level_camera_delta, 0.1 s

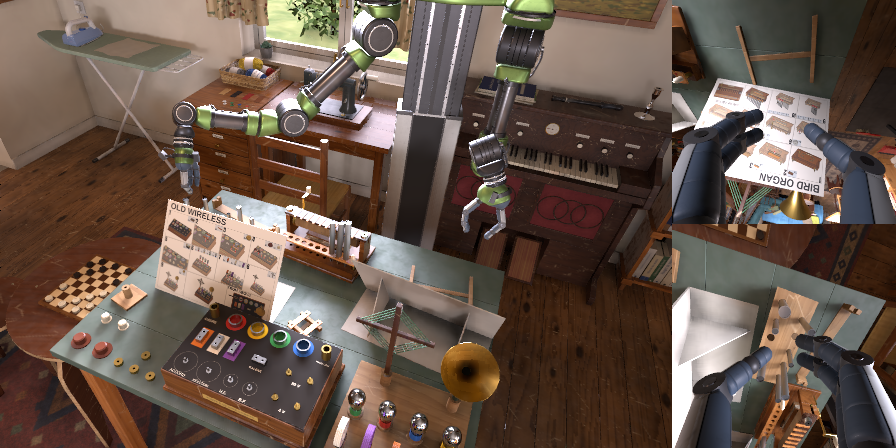R -456 884 1244, 1 100 4, 3 -4 100, 26, tips 0 -22 145, 12 21 146, -12 21 147. L 445 843 1003, -24 94 -24, 90 12 -42, 44, tips 0 31 145, 12 -31 147, -12 -30 147. Base. Camera 1133, 2 64 77, 100 -3 0

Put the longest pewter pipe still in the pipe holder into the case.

R467522505500500501499t500501500i500500500m500500500 L500500500500500500499t500500500i500500499m500500500 B500500500
